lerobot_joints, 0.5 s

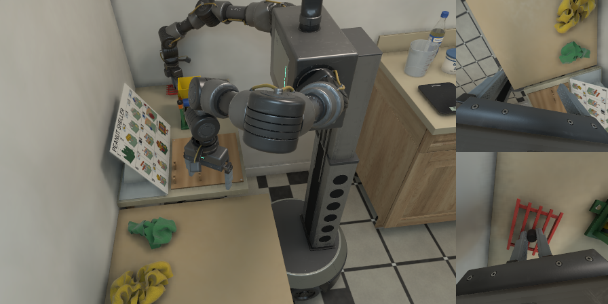R joints 83 48 -121 53 -57 17 72, 550 -570 36, 0 0 -100, -50 87 0, 18. L joints 137 49 -130 132 -69 20 -136, 401 340 313, 0 0 -100, 84 -54 0, 110. Torso joints 845. Base. Camera 371 1001 1059, -3 -71 -70, -99 10 -6
{"right_j1.pos": 82.8, "right_j2.pos": 47.6, "right_j3.pos": -121.2, "right_j4.pos": 52.7, "right_j5.pos": -56.8, "right_j6.pos": 16.9, "right_j7.pos": 71.6, "right_grip.pos": 17, "left_j1.pos": 136.8, "left_j2.pos": 49.3, "left_j3.pos": -130.0, "left_j4.pos": 132.2, "left_j5.pos": -69.2, "left_j6.pos": 19.6, "left_j7.pos": -136.5, "left_grip.pos": 100, "t1.pos": 844.8, "forward.pos": 0.0, "left.pos": 0.0, "turn_left.pos": 0.0}

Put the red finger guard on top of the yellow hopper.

{"right_j1.pos": 101.2, "right_j2.pos": 55.3, "right_j3.pos": -117.5, "right_j4.pos": 75.5, "right_j5.pos": -73.9, "right_j6.pos": 10.8, "right_j7.pos": 80.2, "right_grip.pos": 0, "left_j1.pos": 136.7, "left_j2.pos": 49.3, "left_j3.pos": -130.1, "left_j4.pos": 132.1, "left_j5.pos": -69.1, "left_j6.pos": 19.6, "left_j7.pos": -136.6, "left_grip.pos": 100, "t1.pos": 844.8, "forward.pos": 0.0, "left.pos": 0.0, "turn_left.pos": 0.0}
